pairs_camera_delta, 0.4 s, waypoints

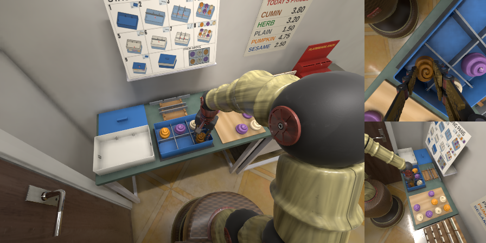R 102 75 820, -4 56 83, -88 -41 24, 36. Base. Camera 769, 0 -57 -82

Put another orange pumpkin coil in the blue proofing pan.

position x=-1 y=+2 z=+2 rotation rx=+0.4 ry=-0.1 rz=+0.1 grip=+32 | base forward=+0 left=+0 turn_left=+0.0
